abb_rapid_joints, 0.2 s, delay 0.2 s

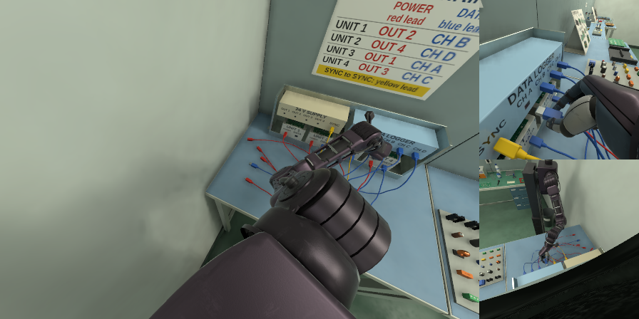R joints 21 25 98 99 -36 -69 62, 28 -688 1032, 20 -56 -81, -95 -32 -1, 5, tips 13 27 105, 14 50 106, 5 38 53, -9 36 47, -18 35 43. Torso joints 816. Base. Head -45 55. Camera 101 -55 1526, 41 -40 -82, -71 -71 0
MoveAbsJ [20.6,24.7,98.5,98.8,-36.4,-68.9,61.8], vmax, fine, tool0;
g_MoveTo 4.5;
Set_thumb [13.3,26.8,104.5];
Set_index [14.3,50.0,105.5];
Set_middle [5.4,37.9,53.0];
Set_ring [-8.7,36.5,46.9];
Set_little [-18.5,35.4,43.0];
Set_torso [815.6];
Set_base [0.0,0.0,0.0];
Set_head [-44.9,55.1];

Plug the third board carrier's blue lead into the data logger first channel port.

MoveAbsJ [20.8,26.2,98.0,95.2,-37.6,-66.8,63.5], vmax, fine, tool0;
g_MoveTo 0.0;
Set_thumb [15.3,34.8,102.0];
Set_index [14.2,42.0,103.1];
Set_middle [5.3,37.8,53.8];
Set_ring [-8.7,36.6,46.5];
Set_little [-18.2,35.4,43.1];
Set_base [0.1,-0.1,0.0];
Set_head [-44.8,55.0];
